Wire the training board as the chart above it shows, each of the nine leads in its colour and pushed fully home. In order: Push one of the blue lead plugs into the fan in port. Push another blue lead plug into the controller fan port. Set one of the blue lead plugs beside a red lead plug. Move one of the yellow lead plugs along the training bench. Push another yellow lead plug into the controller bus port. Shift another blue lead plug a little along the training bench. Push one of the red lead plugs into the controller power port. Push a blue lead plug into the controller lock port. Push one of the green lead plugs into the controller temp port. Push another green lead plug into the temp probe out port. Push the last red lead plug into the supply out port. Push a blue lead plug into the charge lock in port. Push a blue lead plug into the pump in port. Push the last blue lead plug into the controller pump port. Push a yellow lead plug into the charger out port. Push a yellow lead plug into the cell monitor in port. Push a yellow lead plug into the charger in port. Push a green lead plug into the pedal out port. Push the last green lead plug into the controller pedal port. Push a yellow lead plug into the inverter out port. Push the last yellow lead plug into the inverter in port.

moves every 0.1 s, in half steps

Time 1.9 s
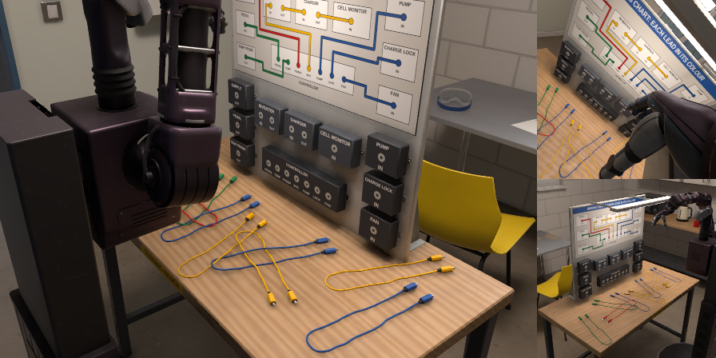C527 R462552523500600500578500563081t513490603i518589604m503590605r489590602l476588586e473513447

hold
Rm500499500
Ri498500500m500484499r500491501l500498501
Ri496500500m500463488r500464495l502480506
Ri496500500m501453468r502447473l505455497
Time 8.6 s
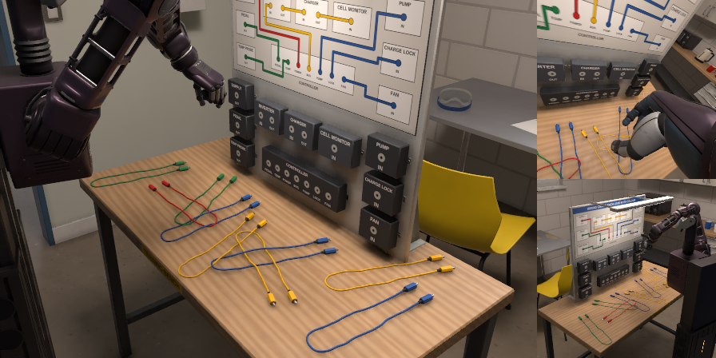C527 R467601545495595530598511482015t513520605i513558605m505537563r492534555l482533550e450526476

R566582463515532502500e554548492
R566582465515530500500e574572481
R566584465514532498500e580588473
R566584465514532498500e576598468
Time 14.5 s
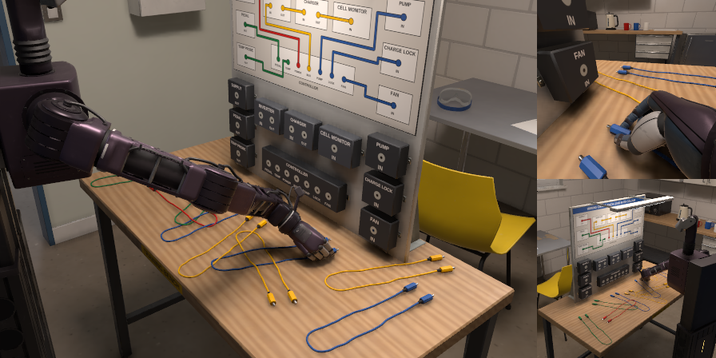C527 R538690524556576532550500414001t513529604i513550606m505537560r492534554l483533549e471623482

Rm500500497l501500498
R497506503r500500498
R497504503501498502500m500500497r500500498l500500498
R494502502501494502500
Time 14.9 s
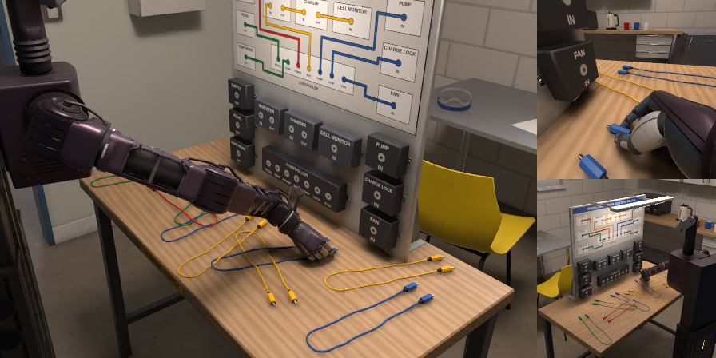C527 R538690524555577533551500414001t513530604i514550606m505537557r492534551l483533546e471623482

R491498499500492500500m500500497r500500498l500500498
R490490495500486500500e505500461
R487482492500482500500m500500498r500500498l500501498e504500444
R483470484503472501500t502515494i503481492m500501498r500501498e504496417
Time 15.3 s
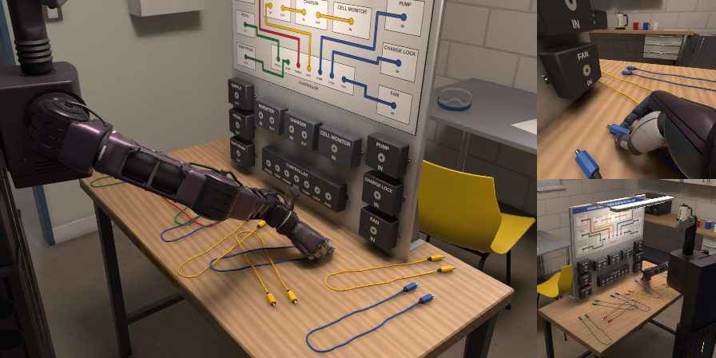C527 R536688523551577538559500420001t513530604i513550606m506537554r492534549l482534544e472623475

R474456477506460505500t501509497i502487495e502488391
R470442470509452510500t501513496i502485495l500501499e497472371
R465434467513450515500t502516495i503483494r500501499e494454374
R466438471514452519500t502519493i503481492e491442390
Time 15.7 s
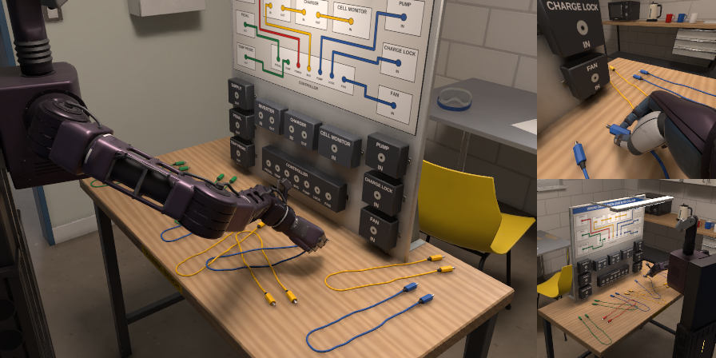C527 R530679518534577554578508438003t513529604i513550606m506538553r492535548l482535543e472618453

R469446474514456519500t502520492i504478490e489444411
R478460482510468513500t503522490i502476488r499501499e492456440
R487478492504484507500t505523490i501475488
R496492499501494504500t506520492i503479491
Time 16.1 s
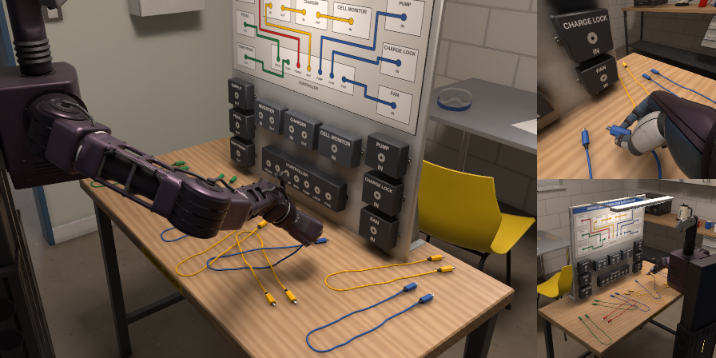C527 R525671515514575564589519458002t512529604i513549606m506538553r491536547l482535543e471610440

Rt504513496i502486495r500501500
Rt503511496i502488496
hold
hold
